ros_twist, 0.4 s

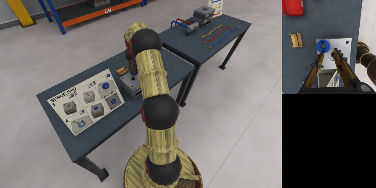R 597 -425 191, 1 -1 -100, -99 10 -1, 38. Camera 29 129 910, 41 -46 -79, -75 -66 0

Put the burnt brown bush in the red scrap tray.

twist: {linear: {x: -0.040, y: 0.050, z: 0.000}, angular: {x: 0.00, y: 0.00, z: 0.00}}
gripper: {position: 0.029}
